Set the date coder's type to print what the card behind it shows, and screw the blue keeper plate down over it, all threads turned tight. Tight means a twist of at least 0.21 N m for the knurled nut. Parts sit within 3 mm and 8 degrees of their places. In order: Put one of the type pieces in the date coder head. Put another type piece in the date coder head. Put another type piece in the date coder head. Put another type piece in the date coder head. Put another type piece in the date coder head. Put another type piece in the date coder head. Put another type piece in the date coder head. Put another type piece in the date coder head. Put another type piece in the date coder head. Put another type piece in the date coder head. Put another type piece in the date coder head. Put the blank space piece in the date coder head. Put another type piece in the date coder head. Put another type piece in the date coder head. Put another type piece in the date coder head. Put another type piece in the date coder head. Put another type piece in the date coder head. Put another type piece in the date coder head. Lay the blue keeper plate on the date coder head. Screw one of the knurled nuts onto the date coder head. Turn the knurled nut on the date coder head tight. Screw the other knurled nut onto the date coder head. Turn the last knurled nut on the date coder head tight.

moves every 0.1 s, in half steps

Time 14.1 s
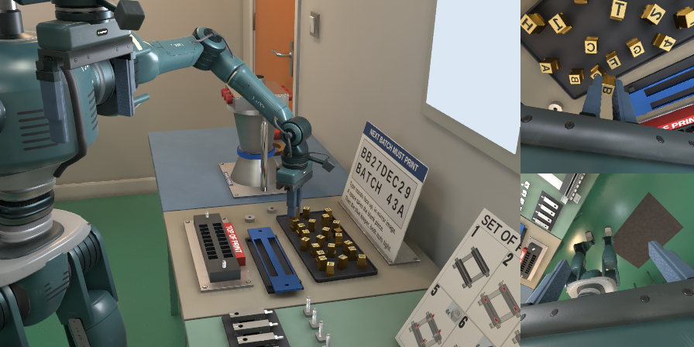C522 R449558431500600500454500411110e381516404 L521671605501600500451501413015e464571630

L402500407500558500500
L401500405499558503500
L402500407499558503500
L406502409498558501500
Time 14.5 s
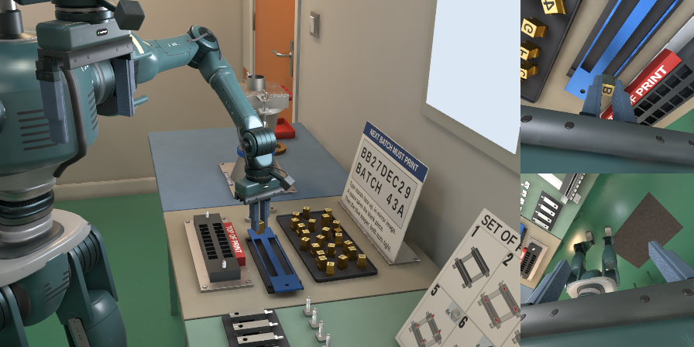C522 R449558431500600500454500411110e381516404 L497671582501600501415501447015e462571631

L417504421498550501500
L434504439501538502500
L458502460501524502500
L478500478498514501500
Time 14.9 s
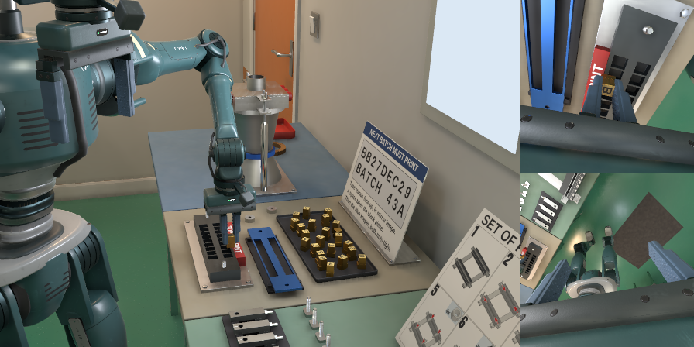C522 R449558431500600500454500411110e381516404 L482672568500600500403500475015e468573628

L491500492
hold
hold
hold
L500502500
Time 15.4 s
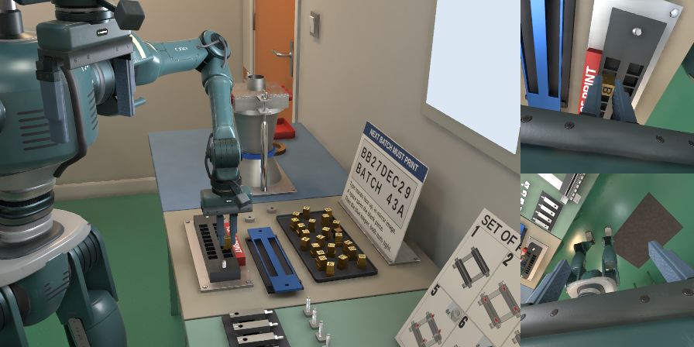C522 R449558431500600500454500411110e381516404 L481672567500600500403500477015e468573627

L499506498502502499500
L498510497
L499512498
L500512500
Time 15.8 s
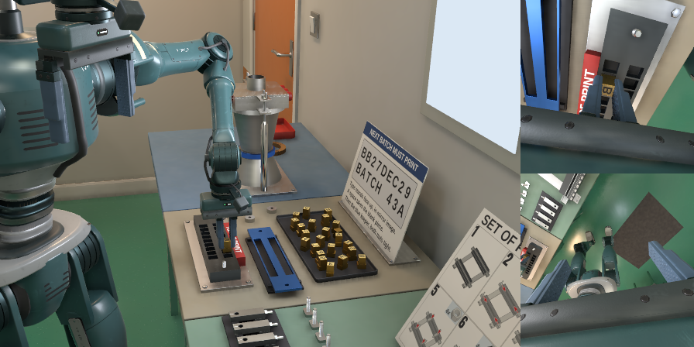C522 R449558431500600500454500411110e381516404 L481674566500600501402500478015e470574626

L500510500
L500510500
L501510502
L501508502500500500510
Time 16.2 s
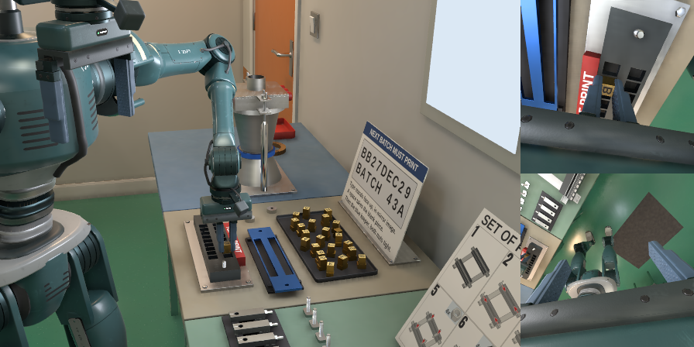C522 R449558431500600500454500411110e381516404 L481676566500600500402500478015e471575625

L502504499500500500508
hold
hold
hold
hold
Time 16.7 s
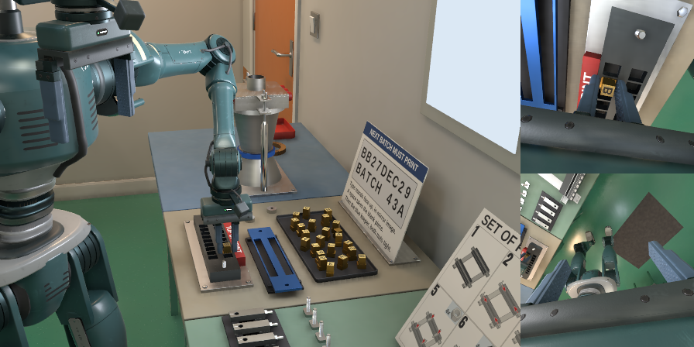C522 R449558431500600500454500411110e381516404 L481677566500600501402500478023e472575625

L500486500
L500472500
L503472501500502500500
L512478500500506500500
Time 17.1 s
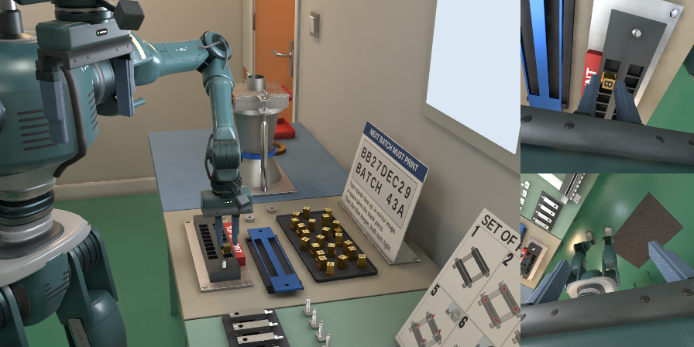C522 R449558431500600500454500411110e381516404 L482671566500600500402500479023e469574627

L533488497500516500500
L560496495500528500500
L593500492500542500500
L617500490500554500500
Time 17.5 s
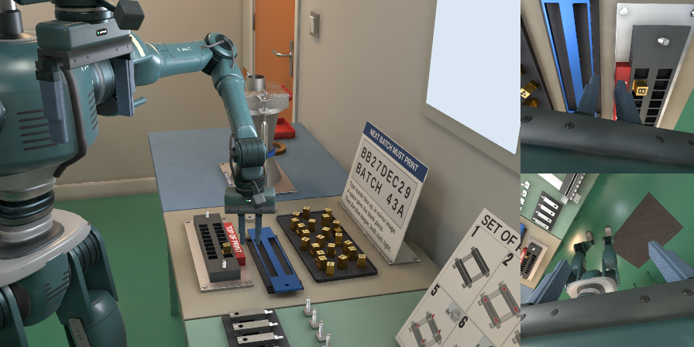C522 R449558431500600500454500411110e381516404 L498671565500600500400500505023e473574624

L627502488498560501500
L630506489500562500500e556504449
L635508489500564500500e562504436
L631510491500562500500
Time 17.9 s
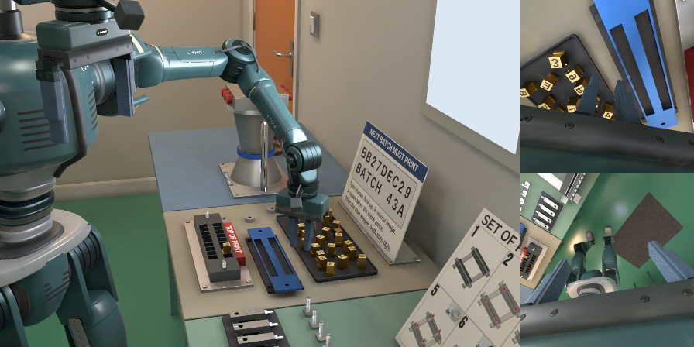C522 R449558431500600500454500411110e381516404 L527672562499600500413499550023e485575613

L620510491499556498500
L600510493499548498500
L570508497502534499500
L541506499502520499500
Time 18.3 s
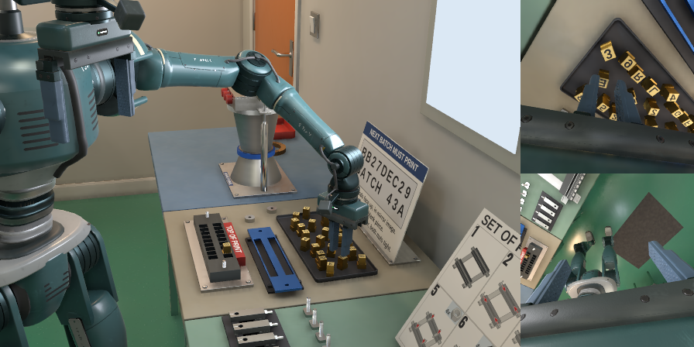C522 R449558431500600500454500411110e381516404 L546674561499600500433500574023e494579599

L517504502501510497500
L504502502
L499500503500500500500
hold
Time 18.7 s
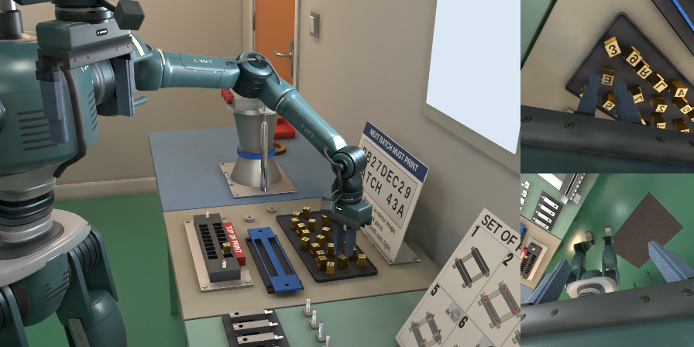C522 R449558431500600500454500411110e381516404 L548674561500600500434500576023e494580598

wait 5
L498500501
hold
hold
hold
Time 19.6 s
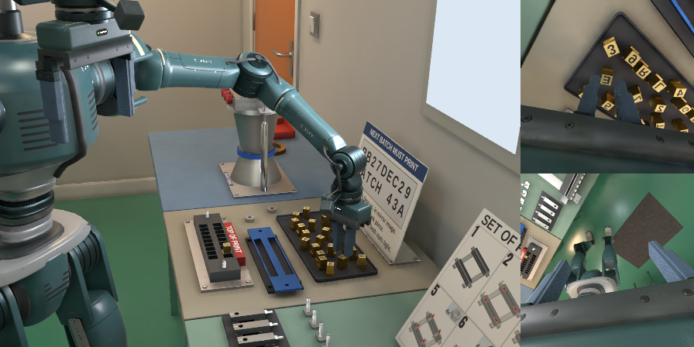C522 R449558431500600500454500411110e381516404 L547674561500600500434500576023e494580598

L503508501
L503518501
L502528499
L500532500
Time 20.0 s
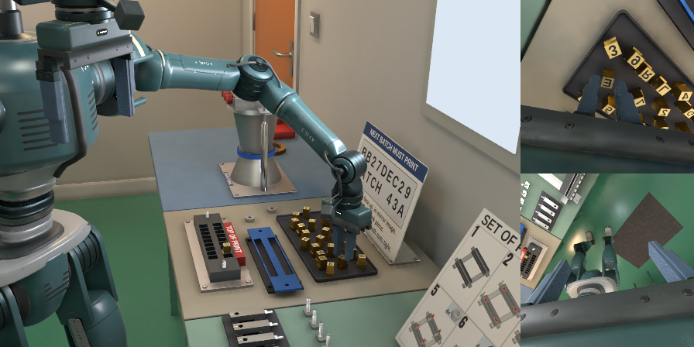C522 R449558431500600500454500411110e381516404 L548678561500600500434500576023e495582596

L498524501
L500512500
hold
L500502500500500500477
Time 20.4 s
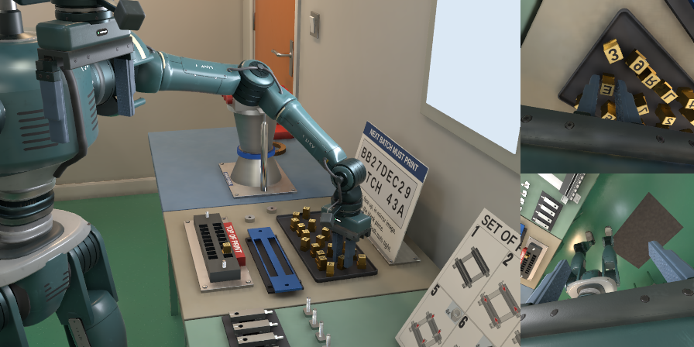C522 R449558431500600500454500411110e381516404 L548681561500600500434500576023e495584595

hold
hold
hold
L500496500
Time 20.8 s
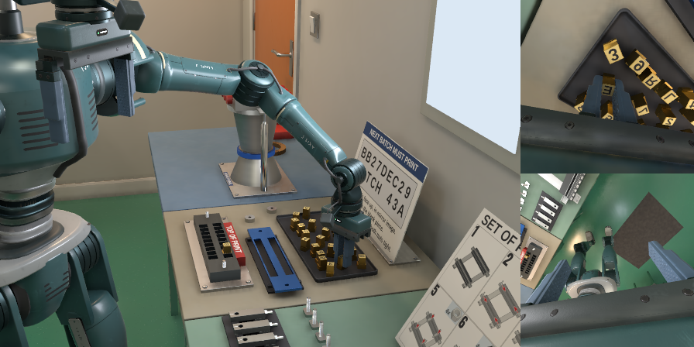C522 R449558431500600500454500411110e381516404 L548681561500600500434500575015e495584595

L500484500
L500466500
L500446500500498500500
L496432500500494500500
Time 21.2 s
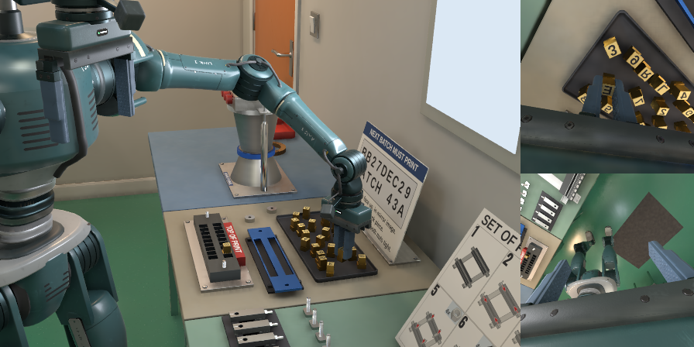C522 R449558431500600500454500411110e381516404 L548674561500600500434500575015e494581598

L482446506500482500500
L465472511500464500500
L440488521500438500500e472480547
L421496527500416500500
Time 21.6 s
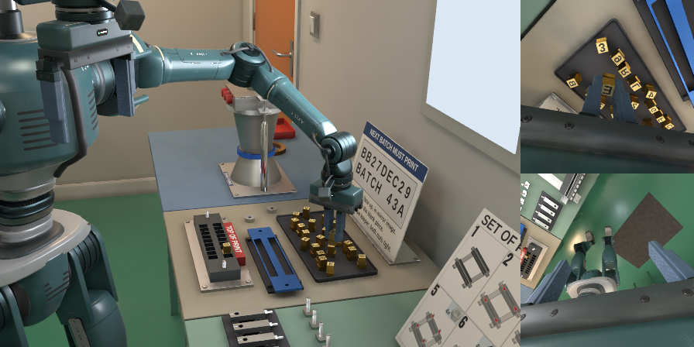C522 R449558431500600500454500411110e381515404 L540666564501600500416500554015e489575607

L406500534500400500500
L398502536501392502500
L397502534498390501500
L397500534498388501500
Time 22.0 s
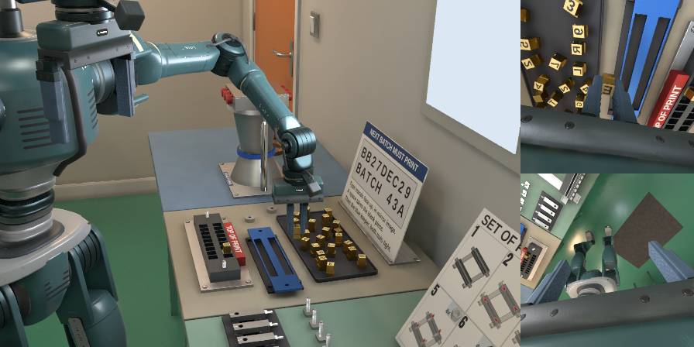C522 R449558431500600500454500411110e381515403 L521666570501600500401501488015e476573621

L398500536500388500500
L400500535501390502500
L399500533499392503500e426488540
Re500504500 L402500534500394500500e420490537
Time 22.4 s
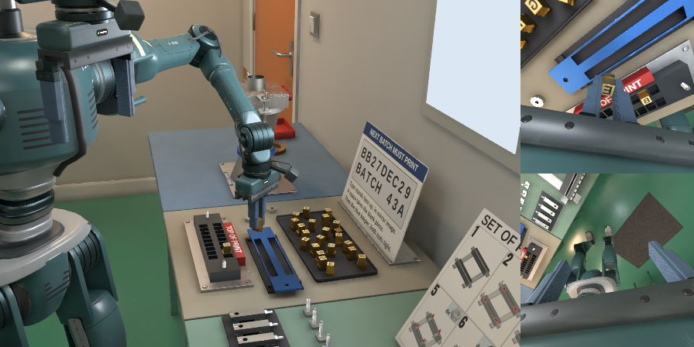C522 R449558431500600500454500411110e381516404 L495666579500600500452500412015e460570632

L410500532500400500500e425490530
L420500526500412500500e435490524
L442504520501438502500
L465508511500460500500
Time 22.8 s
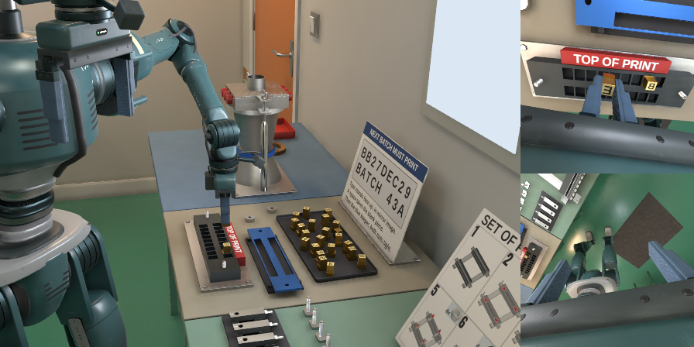C522 R449558431500600500454500411110e382516403 L478666585500600500514500401015e446568637

L485518506500480500500
L495526503
L500524500e524498493
L500516500e521496492
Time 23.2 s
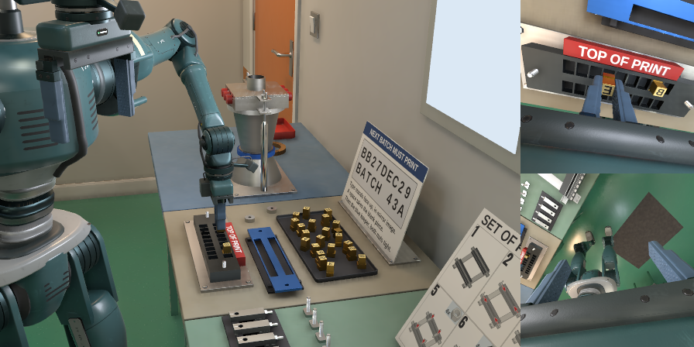C522 R449558431500600500454500411110e382516403 L476671586500600500523500403015e448568637

hold
hold
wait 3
L500500500
L500504500
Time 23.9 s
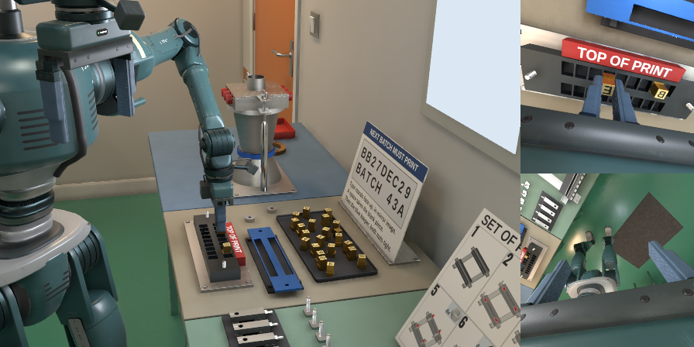C522 R449558431500600500454500411110e382516403 L476672586500600500523500403015e449568636

L499506498
L499508498
L500510500
L501510502
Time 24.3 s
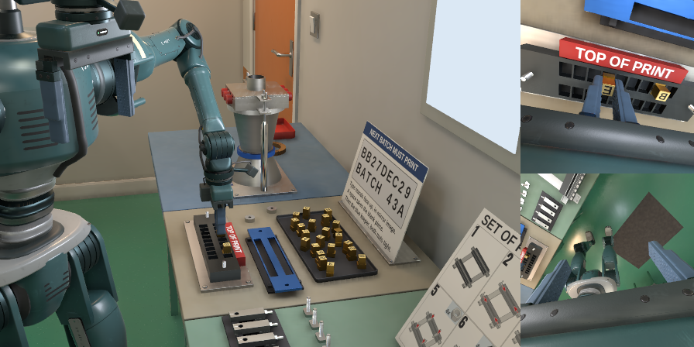C522 R449558431500600500454500411110e382516403 L476674586500600500523500403015e451568636

L501510502
L502510499
L502510499500500500510
L503506501500500500508e510498497
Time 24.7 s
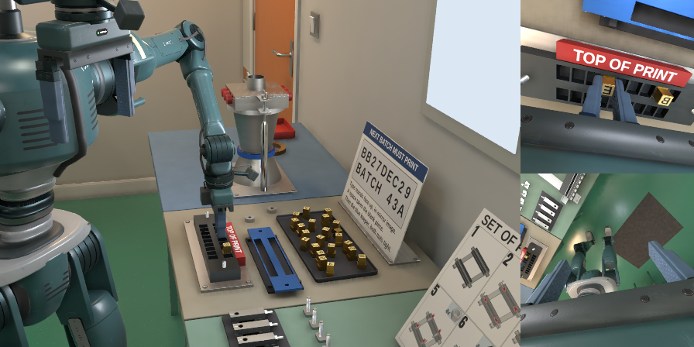C522 R449558431500600500454500411110e382516403 L476676586500600500523500403018e453569635

Le506498499
hold
hold
hold
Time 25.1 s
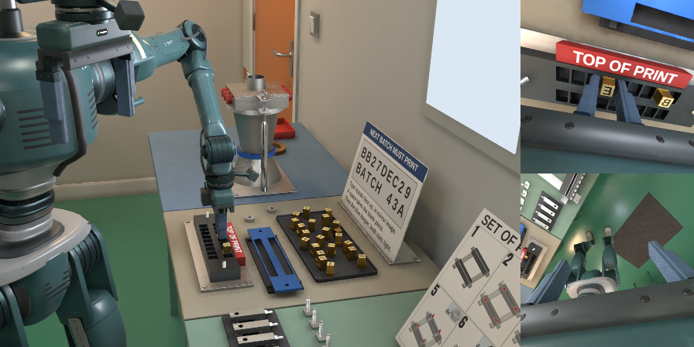C522 R449558431500600500454500411110e382515403 L476676586500600500523500403023e454568635

L498486501
L500472500
L502470499500498500500
L510478497500494500500
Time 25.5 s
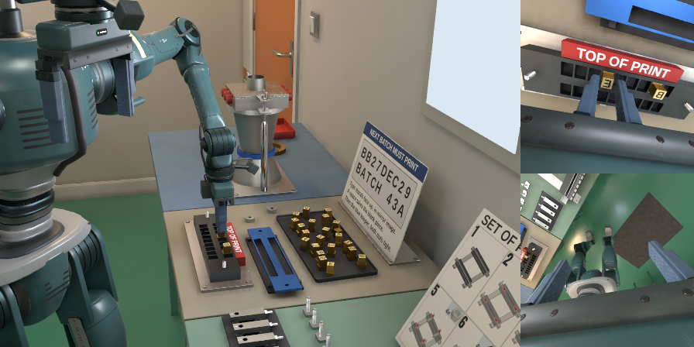C522 R449558431500600500454500411110e382515403 L477671586500600500524500403023e450567636

L534490494500482500500
L561498490500470500500
L591502486500456500500
L614504482500442500500
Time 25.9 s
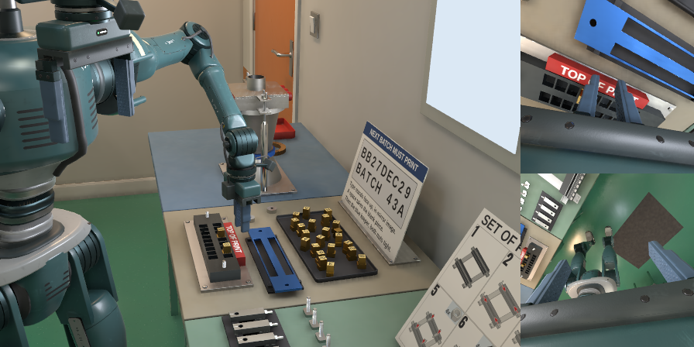C522 R449558431500600500454500411110e382515403 L493671583500600500550500413023e457569633

L629508479500436500500
L630512478500434500500
L635512477500434500500
L631514479500436500500
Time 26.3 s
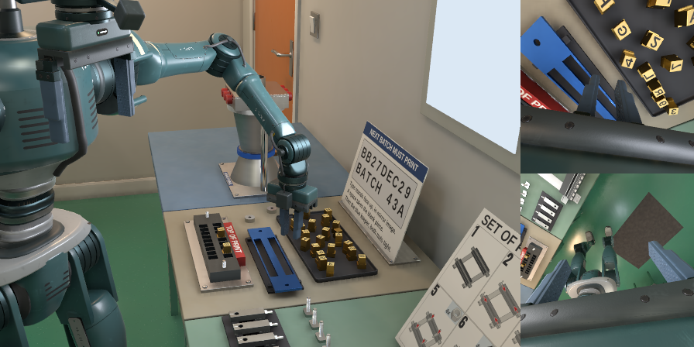C522 R449558431500600500454500411110e382515403 L522673578499600500585501448023e475574622

L619514482499440498500
L600512486501448497500
L569508492502464499500
L539504496500480500500
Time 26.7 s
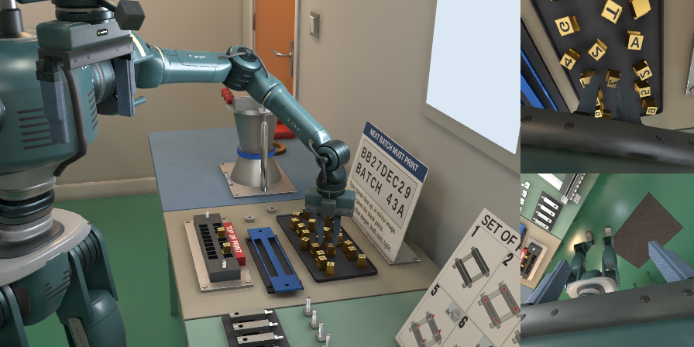C522 R449558431500600500454500411110e381515403 L541676575499600500598501480023e487579609

L518502499
L505502501502498499500
hold
hold
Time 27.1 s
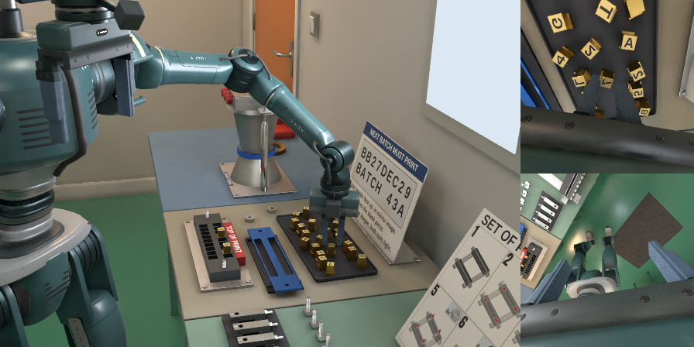C522 R449558431500600500454500411110e382515403 L543676575500600500598500482023e489580607

L498506501499506498500
L498512501499510498500
L500520500
L500522500
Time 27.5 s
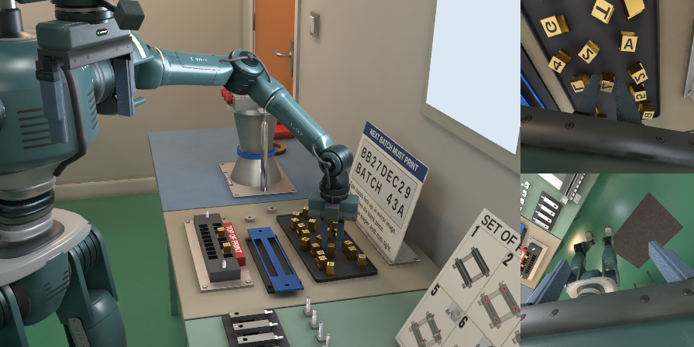C522 R449558431500600500454500411110e382515403 L542679575500600500597500478023e489581607

L499518498
L500510500
L500504500
L500502500500500500477
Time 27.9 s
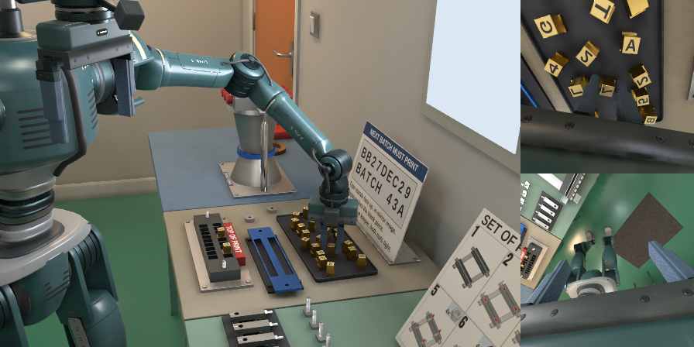C522 R449558431500600500454500411110e382515403 L542681575500600500597499478023e489582606

hold
hold
hold
hold
hold
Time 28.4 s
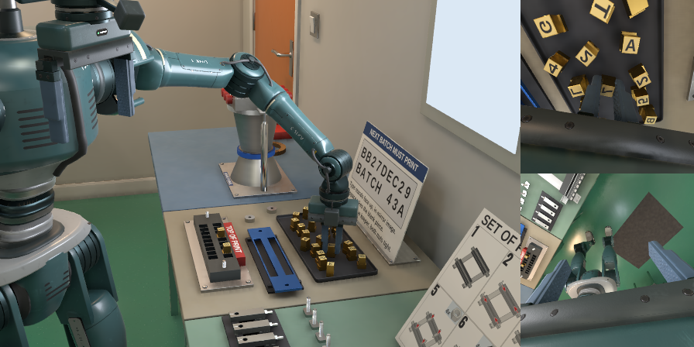C522 R449558431500600500454500411110e382515403 L542681575501600500597499478018e489582606

L498504501501500502500
hold
L500498500
L500484500
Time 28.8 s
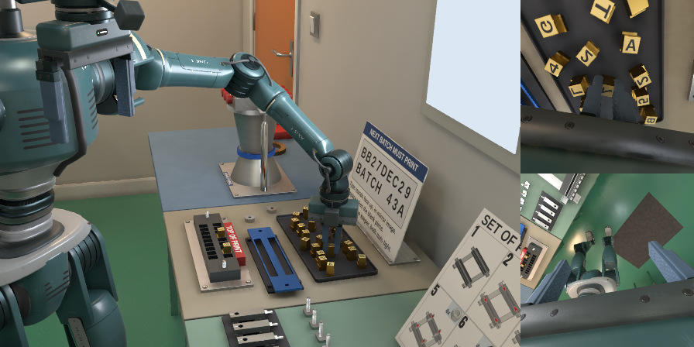C522 R449558431500600500454500411110e382515403 L542681575500600500597500478015e489582605

L500466500
L500444500
L496434500500504500500
L484448500500520500500
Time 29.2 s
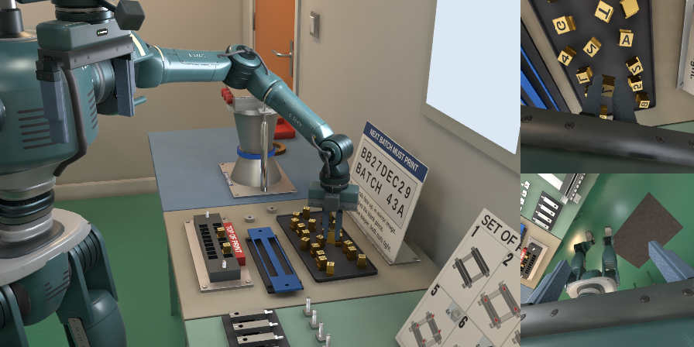C522 R449558431500600500454500411110e382515403 L542670575500600500597500477015e487577610

L470470501500538500500
L450486501500562500500
L429498502500584500500
L416502503501598502500
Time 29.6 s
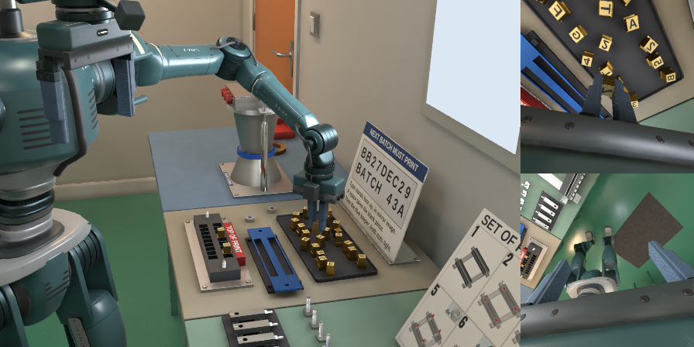C522 R449558431500600500454500411110e382515403 L531666575501600500577499436015e480574618

L411500503501606502500
L410500501500608500500
L410500501498608501500
L412500500499608503500
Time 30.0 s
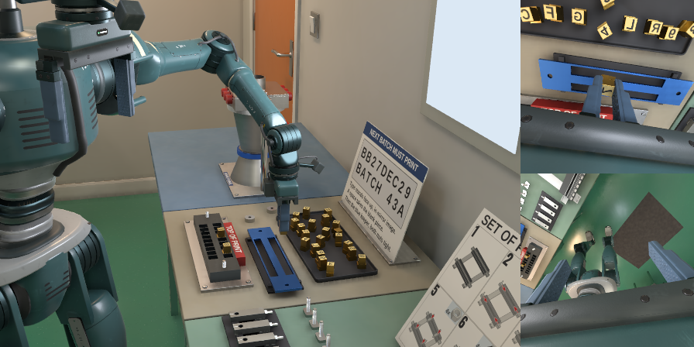C522 R449558431500600500454500411110e382515403 L514666576501600500515500401015e470572626

L412500500501608502500
L411502503500608500500
L410500504500608500500e456492523
L416500503500602500500e459496521
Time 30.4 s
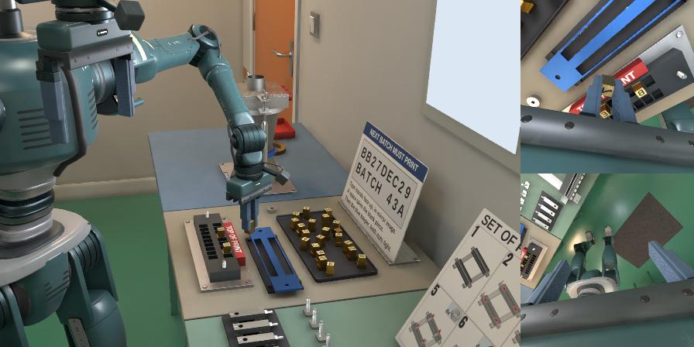C522 R449558431500600500454500411110e382516403 L492666576501600500430501429015e461570632

Re499504503 L427500501501590502500e465496516
L446504499501568502500
L468510500500542500500
L482520501498520501500
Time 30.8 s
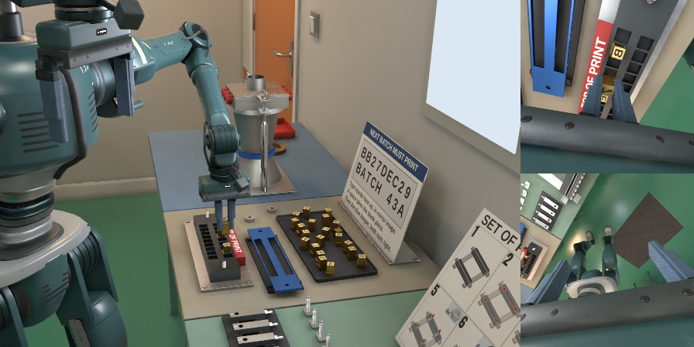C522 R449558431500600500454500411110e381516404 L479667576501600500403501474015e456569634

L494528501499506503500
L500524500
L502516499
L500508500
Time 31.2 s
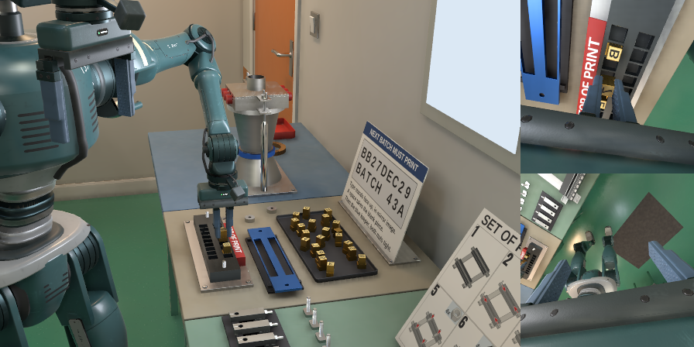C522 R449558431500600500454500411110e382516404 L478672576499600500403499477015e459571632

hold
hold
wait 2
L502500499
L502502499500502500500
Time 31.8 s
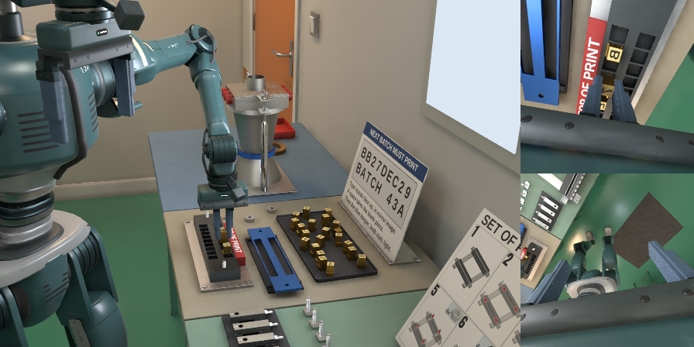C522 R449558431500600500454500411110e382516404 L478673576500600500403500477015e460571632

L502506499
L500508500
L499510498
L499510498
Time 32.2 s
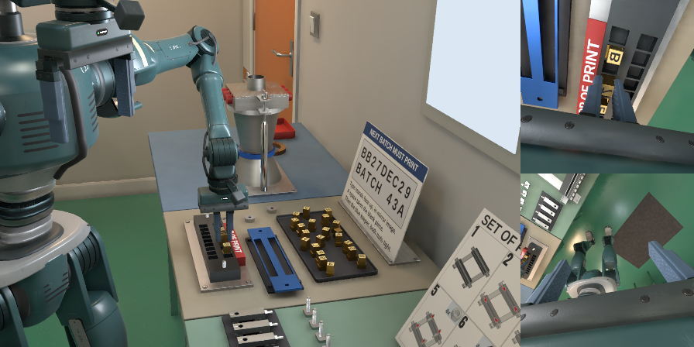C522 R449558431500600500454500411110e382516404 L478675576499600500402499478015e461571632

L502510499
L503510501501500497510
L501506502502500499508
L500502500500500500500
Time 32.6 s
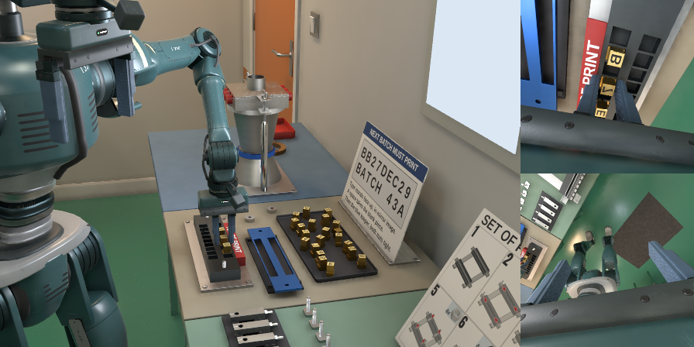C522 R449558431500600500454500411110e382516404 L479676576500600500402500478023e462572631

hold
hold
hold
L500486500
L500472500
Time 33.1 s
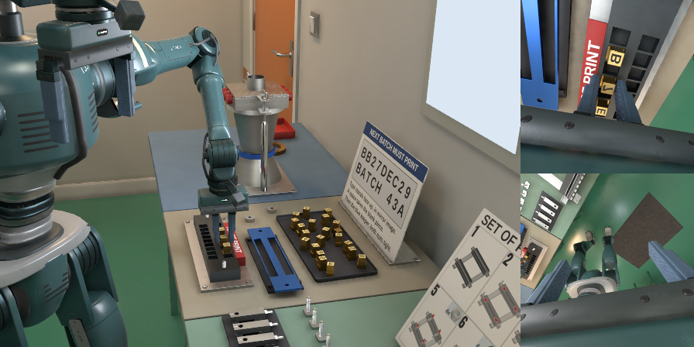C522 R449558431500600500454500411110e382516404 L479674576500600500402500478023e462572631

L503470501500498500500
L510480501500496500500
L534492503500486500500
L561502509500476500500
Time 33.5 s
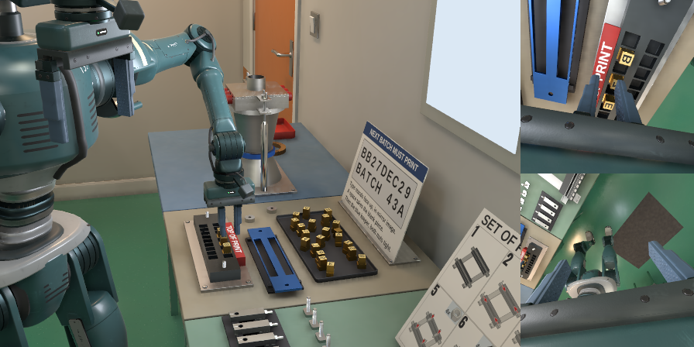C522 R449558431500600500454500411110e382516404 L484671577500600500405500470023e459570632

L590510512500464500500
L615514514500454500500e548510475
L626514515500448500500e557512467
L627514516500448500500e560512460
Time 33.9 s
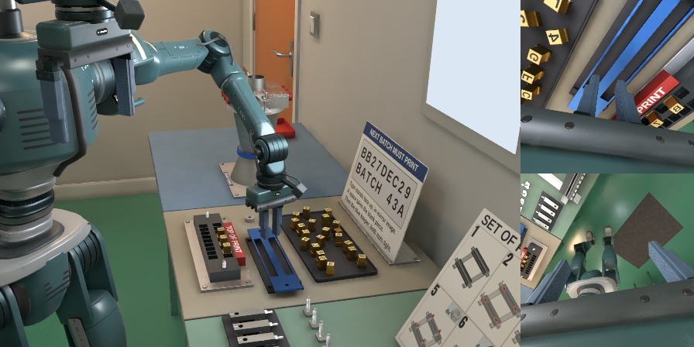C522 R449558431500600500454500411110e381515404 L506673579500600500418500443023e469573627

L610512515500456500500e553512460
L589508513499464498500e541510467
L554508510499476498500
L528504505502488499500
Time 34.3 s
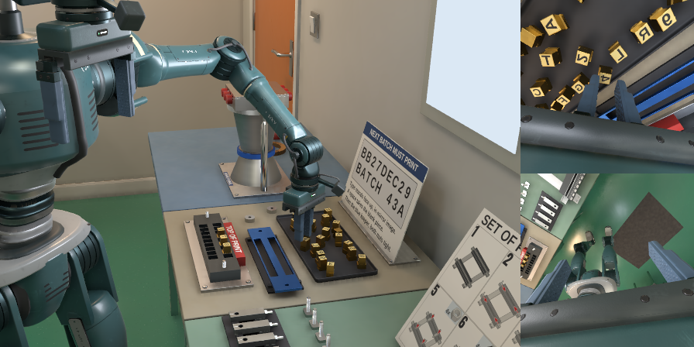C522 R449558431500600500454500411110e381516404 L526676582500600499438499422023e478575619

L511502503502496499500
hold
hold
L500500500
L500502500
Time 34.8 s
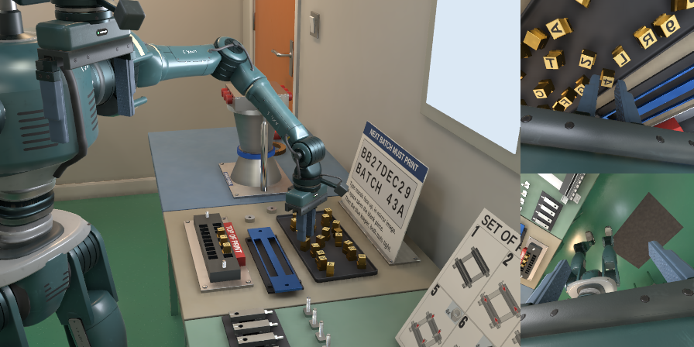C522 R449558431500600500454500411110e381516404 L527676582500600500439500421023e479575619

L500516500
L500528500
L500526500
L500514500
